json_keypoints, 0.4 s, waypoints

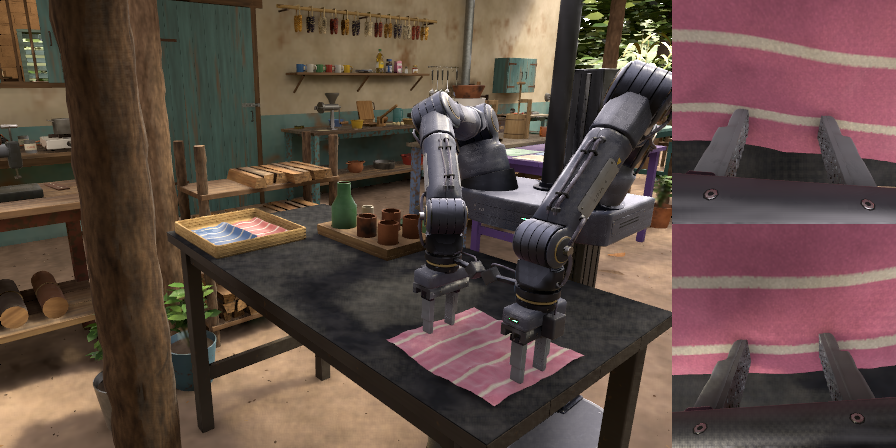R 560 103 13, 0 -1 -100, 100 -6 0, 52. L 574 309 13, 0 0 -100, -100 6 0, 53. Base. Camera 1287 679 480, -60 -75 -27, -78 63 -1
{"right": {"points": [559.6, 103.7, 133.3, 523.6, 105.2, 13.3, 595.5, 100.7, 13.3]}, "left": {"points": [573.8, 308.7, 133.3, 537.6, 311.4, 13.3, 610.2, 306.8, 13.3]}, "base": [0.0, 0.0, 0.000]}

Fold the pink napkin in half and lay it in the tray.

{"right": {"points": [558.6, 103.4, 131.4, 524.7, 104.6, 11.4, 592.5, 100.4, 11.4]}, "left": {"points": [573.5, 309.0, 131.2, 539.7, 311.5, 11.2, 607.3, 307.3, 11.2]}, "base": [0.0, 0.1, 0.000]}
